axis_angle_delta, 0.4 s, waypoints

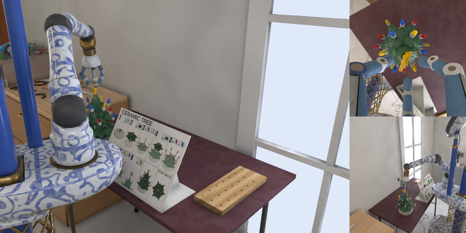R 244 559 1064, 10 14 -99, 84 -54 1, 48, tips 0 -36 146, 26 15 146, -25 15 147. Base. Camera -26 -1046 1514, 38 85 -37, 92 -40 1

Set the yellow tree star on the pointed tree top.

position: -0.2 -6.6 3.2; rotation: -0.80 0.60 0.00 3.8; gripper: 7.1; thumb: 0.0 -0.8 0.0; index: 1.2 0.6 0.0; middle: -1.1 0.6 0.0
base: 0.0 0.0 0.0
